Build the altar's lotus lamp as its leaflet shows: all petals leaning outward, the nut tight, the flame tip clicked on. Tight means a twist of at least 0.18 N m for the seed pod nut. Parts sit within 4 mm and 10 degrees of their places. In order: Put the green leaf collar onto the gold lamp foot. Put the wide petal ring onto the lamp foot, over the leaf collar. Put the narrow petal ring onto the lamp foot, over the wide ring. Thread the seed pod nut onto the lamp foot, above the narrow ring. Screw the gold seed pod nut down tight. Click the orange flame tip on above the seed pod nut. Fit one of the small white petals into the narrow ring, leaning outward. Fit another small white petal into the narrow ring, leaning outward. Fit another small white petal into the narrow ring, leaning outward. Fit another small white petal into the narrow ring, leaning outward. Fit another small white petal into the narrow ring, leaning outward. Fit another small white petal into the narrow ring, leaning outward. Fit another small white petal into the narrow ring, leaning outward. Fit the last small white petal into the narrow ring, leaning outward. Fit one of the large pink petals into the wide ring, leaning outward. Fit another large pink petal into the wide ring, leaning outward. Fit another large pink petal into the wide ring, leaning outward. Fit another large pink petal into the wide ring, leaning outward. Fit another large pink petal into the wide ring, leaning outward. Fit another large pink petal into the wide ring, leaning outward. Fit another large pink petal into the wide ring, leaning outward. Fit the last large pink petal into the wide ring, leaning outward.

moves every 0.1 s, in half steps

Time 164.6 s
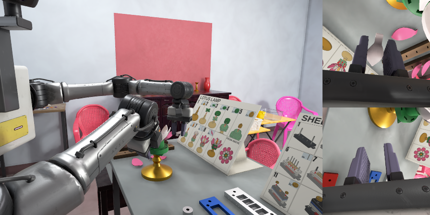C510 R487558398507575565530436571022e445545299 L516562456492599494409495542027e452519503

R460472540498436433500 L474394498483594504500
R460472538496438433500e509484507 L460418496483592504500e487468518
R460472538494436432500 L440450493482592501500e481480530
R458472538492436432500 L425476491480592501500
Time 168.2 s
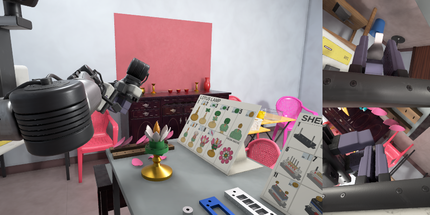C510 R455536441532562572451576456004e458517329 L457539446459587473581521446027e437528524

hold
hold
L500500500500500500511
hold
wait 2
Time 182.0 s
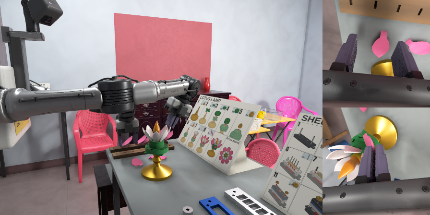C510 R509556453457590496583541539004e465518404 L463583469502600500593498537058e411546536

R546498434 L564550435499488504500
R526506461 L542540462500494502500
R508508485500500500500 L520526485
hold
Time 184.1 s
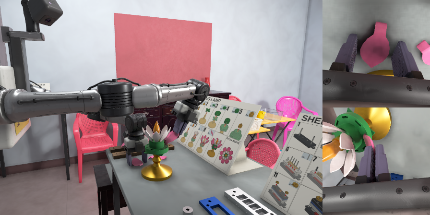C510 R514560445460591494584539537004e465520402 L472599462500600500591500542058e415553520

R497510508481498493500
R499508504490498497510 L500500500500500500460
R500504502498500500508 L500500500500500500460
L500500500500500500460
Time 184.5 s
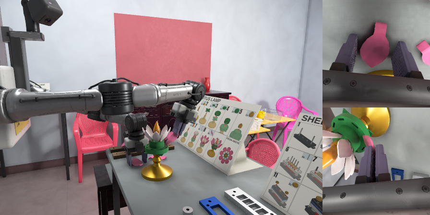C510 R514562446463592486585540534004e465520405 L472599462500600500591500542054e415553520

L500500500500500500460
L500500500500500500460
R500500500 L500500500500500500490
R500498500 L500498500500500500490
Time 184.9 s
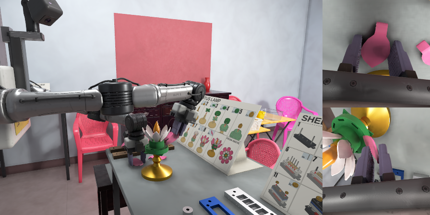C510 R514562447463592486585540534012e465520405 L472599462500600500591500542045e415553520

R504490501 L500488500500500500490
R506478503502498500500 L500472500498498500500
R497466510510486501500e500476500 L499442504488496496500
R483460516520472503505 L499416508477496494500
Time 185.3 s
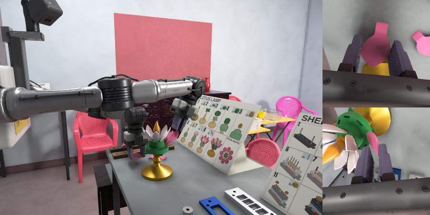C510 R513556448463592488582538542012e464517406 L472590462502600494590501543045e415551523

R460460522533456507500 L496396514461492492500e482482564
R440464525545440509500 L493384517447490492500e473492575
R430468524552434506500 L493378519439488491500e467504572
R430470522554432502500 L493378517439488491500
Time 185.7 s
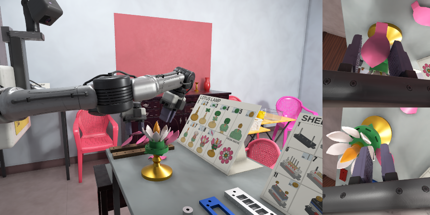C510 R501549453462592502552519583017e466515392 L470565466511589456587513548045e410549537

R435472514555432500500 L496392514445490492500
R440474509555432496500 L497414506452492495500
R441478505554432492500e498520445 L501454492466496497500
R441480505554434490500e497520451 L502490484482498499500
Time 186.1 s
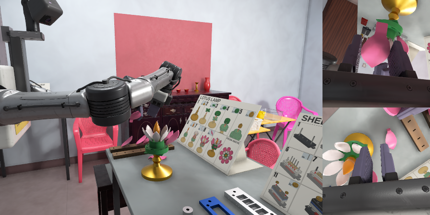C510 R487543455460590519504481598017e466519379 L470550466516572433585524546045e405552543

R444480510550440487500 L504504486
R447482514546448487500
R461488518532464491500
R475492520517480496500 L500500502
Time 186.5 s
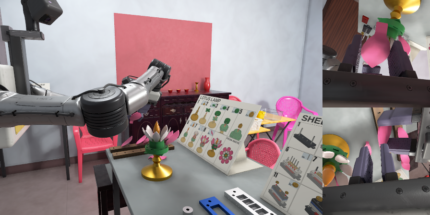C510 R477540458459586531470455584017e465524372 L470550465516571432585525546045e405553542

R488496514506492499500
hold
hold
hold
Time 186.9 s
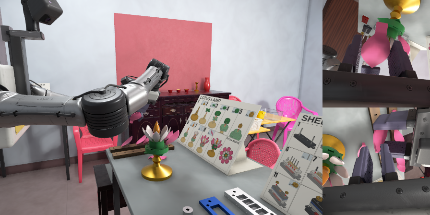C510 R476539460459585532468454583017e465524373 L470550465516571432585525546045e405553542

hold
R498506502
R493512503500498500500
R491520507
R489526508
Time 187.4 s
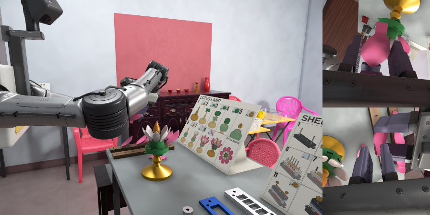C510 R475542460459585531467454583017e465525373 L470550465516571432585525546045e405553542

R489522506
R493514505502500500483
R498506502
hold
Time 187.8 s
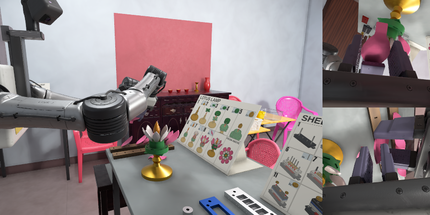C510 R474545461458585532467453582017e465528373 L470550465516571432585525546045e405553542

hold
hold
hold
L500500500500500500511
hold
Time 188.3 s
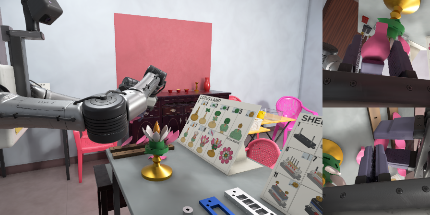C510 R474545461458585532468453582004e465528373 L470550465517571432585525546045e405553542

hold
hold
hold
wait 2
R500500498
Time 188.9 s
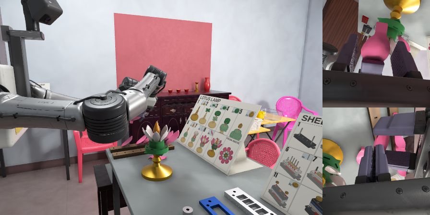C510 R474545461458585532467453582004e465528373 L470550465517571432585525546056e405553542

R505500495500498500500 L500500502
R520488485500490498500 L497502510
R538476475499482496500 L497508518503496505503
R565472461499478494500 L511530522515482519500
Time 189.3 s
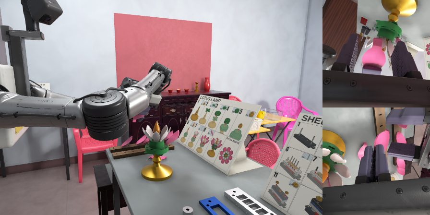C510 R480542457457586528459454579004e465526373 L470552468516573434583526549056e404553543

R587476448499476492500 L529554521525468532500
R599480436501474492500 L546574515534454542500
R602484430499476492500e500448514 L557584511540444542500
R603488431499476494500e498434526 L559588509545438539500
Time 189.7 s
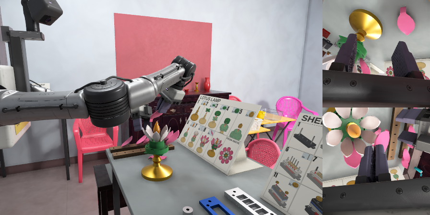C510 R501538444457588520443456570004e466519377 L481568471510592461550529582059e410548536

R601488432499478494500e497442544 L557586509546438533500
R581496445499480494500e502460555 L549570507539448524500
R561502459499482494500e498476554 L537558508530458515500
R547510467499482496500e496478564 L531552507527462510500
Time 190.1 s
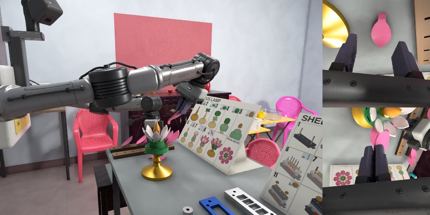C510 R517537432457589514432458560004e465510387 L490583473503599489512510599059e417544520

R532534475501476496500e497494548 L525548506523470510500
R512564486501468494500e501516508 L520540503518480505500
R490580497499470494500 L510526500510488501500
R471574508499478496500
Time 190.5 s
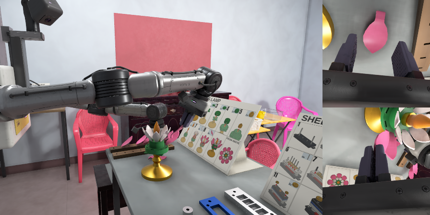C510 R518551430458591505420460544004e466512390 L494590473500600500498500600059e420543508

R468552511500488498500
R476528511
R487510506 L502500500
hold
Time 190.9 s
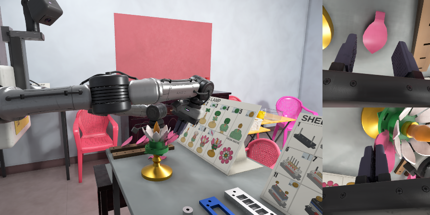C510 R514556432458591504418461541004e466515383 L494590473500600500498500600059e420543508

R500500500
hold
hold
R502504500 L500504500
R502508498 L500512500
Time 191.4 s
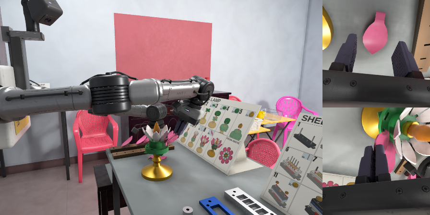C510 R514557432458591504418461541004e466515383 L494591473500600500498500600059e420543508

R500510498 L502522500
R500508500 L502528500
R501506504 L500530498
R501506506 L500526498
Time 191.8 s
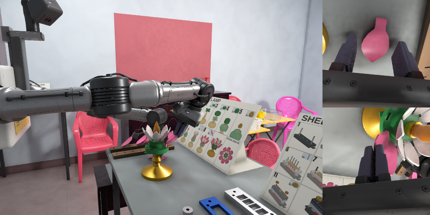C510 R514559432458591504418461542004e466516384 L494597473500600500498500600059e419546506

R501506504502500498500 L500518500
R500508500505500497500 L500512502
R500508500505500497500 L500508502
hold
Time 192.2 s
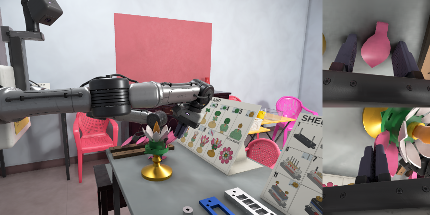C510 R514560432459591505417461540004e466517383 L494600473500600500498500600059e419547505

hold
hold
hold
R498504498513502496500
R497508493522502491500
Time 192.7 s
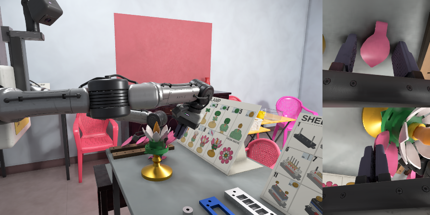C510 R514560431461592510417460539004e466517380 L494599473500600500498500600059e419547505

R497508493517502492500
R498506498509500495510 L498500500500500500460
R500502500504500499508 L500500502500500500460
L502500502500500500460
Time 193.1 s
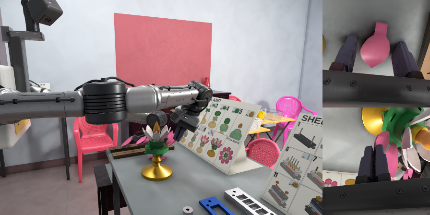C510 R513561431464592516416460536005e465518374 L494599473500600500498500600057e419547506

R500500500500500500500
L500500500500500500460
L500500500500500500490
R500498500 L500498500500500500490
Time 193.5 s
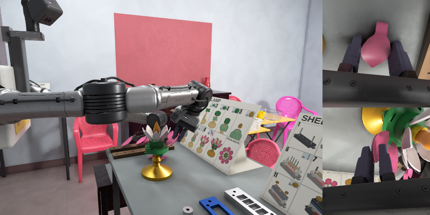C510 R513562431464592516416460536012e465519374 L494599473500600500498500600045e419547505

R504488499 L500488500500500500490
R508476499 L500472500500502500500
R508464513503506505500 L502444502495512495500
R505456537506516511505 L503418505489526490500e500466551
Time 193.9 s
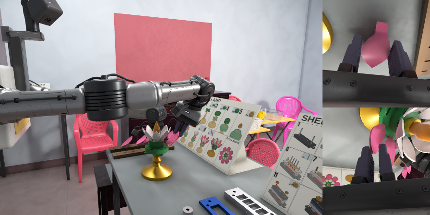C510 R515555432462591519418458539012e465517376 L494590473502600497505503600045e419545508

R490458579511528524500 L505396509482542483500
R475464614515538533500e506502566 L504386511477556478500
R464470628515542537500e503504563 L504380511476562472500
R464470620513538536500 L505380509478562468500
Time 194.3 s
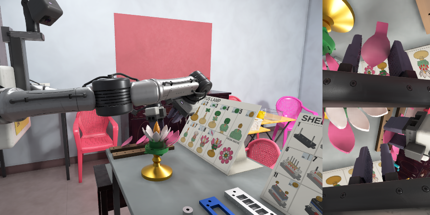C510 R509548457450577540444436553017e466517389 L495565475515596478546513588045e418537523

R470476591510526528500 L508398503481556467500
R477482557506514515500 L508422499484546469500
R486490526503506507500 L509462493491528480500
R495498507 L508496489497514491500
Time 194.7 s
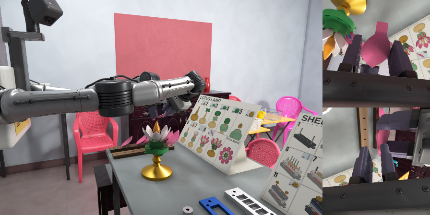C510 R505544467446570547456429555017e466518395 L497552475524590464571509569045e416533529

hold
hold
hold
R497504504
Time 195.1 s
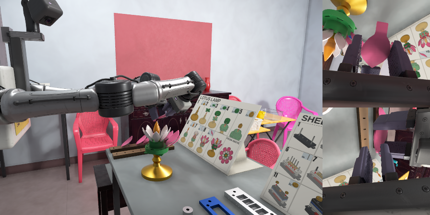C510 R505544467446570547456429555017e466518395 L497552474524590463572508568045e417534528

R493510505 L500502500498500500500
R487518508
R484520512500502498500
R486516512
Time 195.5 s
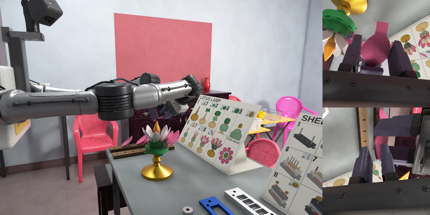C510 R502548470447570548456429555017e466520393 L497553474524589462572509568045e417534528

R493510509500500500483
R497506504
hold
hold
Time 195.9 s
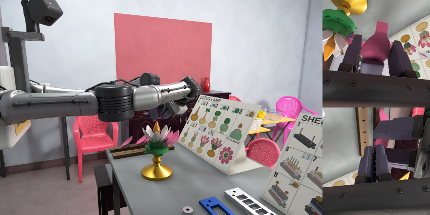C510 R502549470447570548456429555005e466521392 L497553474524589463572509568045e417534528

hold
hold
L500500500500500500511
hold
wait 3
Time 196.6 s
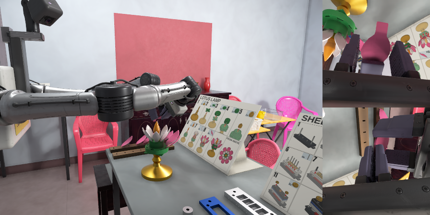C510 R501549470447570548456429555004e466521392 L497553474524590463572509568055e417534528

hold
L500500502
R502502498 L495498509
R503500492 L487498520500502502460
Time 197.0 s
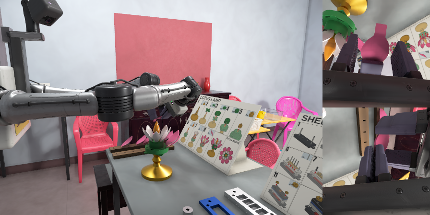C510 R502549470447570548456429555004e466521393 L496552475524590463573509568056e416534529

R505478479 L477512545499508510460
R508454461e498468471 L468530568495514518460
R512434437496504499500e497458453 L465548584492522525463
R511430415490506497500e494460434 L468560594490526529500
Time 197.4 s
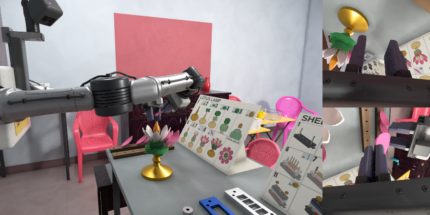C510 R504539459449572548457431558004e466516386 L490560491506590457578523558029e413538536

R510450394487510494500e489464413 L467566598487526530500
R506476378481514493500 L465566598489526531500
R506490369479518493500 L464564590490526529500
R506494369479518493500 L467558574490524527500
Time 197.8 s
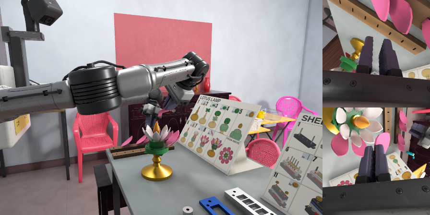C510 R505533433458580542460442571004e463510365 L482574511478584450580545539014e411542538

R506502378479518493500e469486412 L477546547493516519500
R506518396479518491500 L487530522497508510500
R500554435481518491500 L493516507
R495586477485516492500
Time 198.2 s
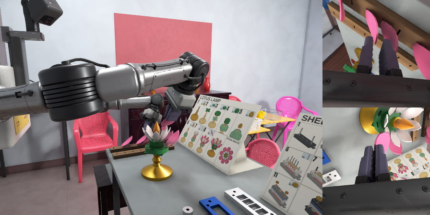C510 R506541414469588535468456584004e457510349 L479580516469580449579551533014e412543536

R490592511489512494500
R488578526492508497500e504520501
R490552529496504497500e505510507
R492526523
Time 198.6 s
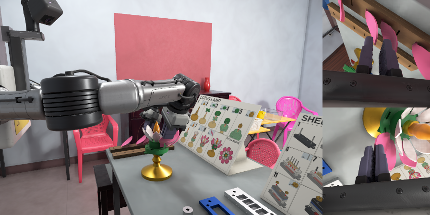C510 R504556419473591532471461587004e457514347 L479580516469581450579551534014e412543536

R494510511
hold
hold
hold
hold
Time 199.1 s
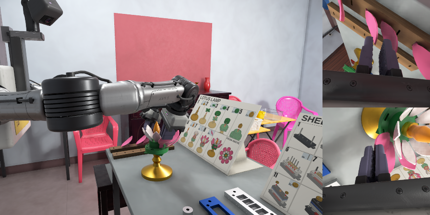C510 R503556420473591532471460587004e457515348 L479580516469581450579551534014e412543536

R500504500497498508500 L497508493
R500510498494496513500 L494516489
R502510500494496511500 L492524485500502500500
R504508503497498504500 L492524485
